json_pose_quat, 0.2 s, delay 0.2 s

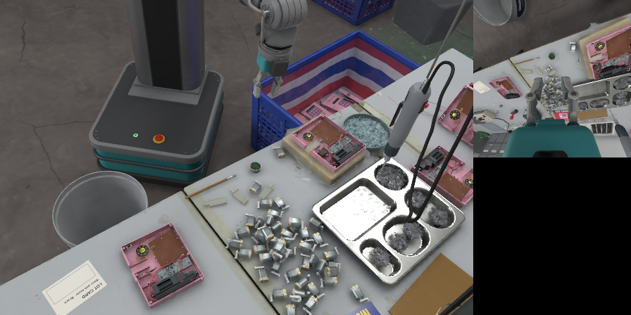R 600 468 942, 5 -7 -100, -45 89 -8, 30. Camera 1332 491 1570, -64 -7 -76, -16 99 5
{"arm": {"position": [0.600, 0.468, 0.942], "rotation": [0.018, -0.230, 0.972, -0.039], "gripper": 0.030}}

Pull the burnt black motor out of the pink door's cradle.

{"arm": {"position": [0.592, 0.566, 0.943], "rotation": [0.028, -0.342, 0.938, -0.054]}}
